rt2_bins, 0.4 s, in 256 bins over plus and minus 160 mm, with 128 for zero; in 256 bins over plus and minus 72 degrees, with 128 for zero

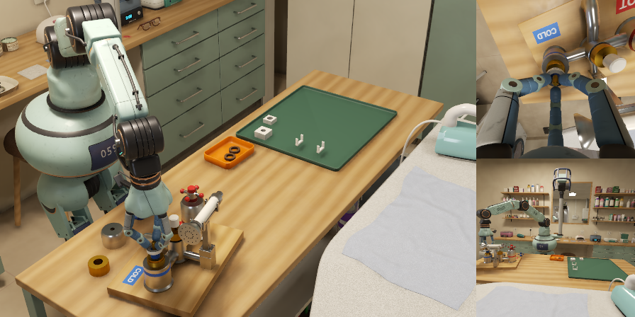R 577 -326 145, 0 0 -100, 59 81 0, 14, tips 0 -16 146, 12 7 145, -13 7 145. Base. Camera 1333 -1034 996, -50 67 -54, 81 59 -2

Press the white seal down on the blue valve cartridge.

0 128 128 126 128 128 128 218 128 128 128 128 128 128 128 128 128 128 128 128
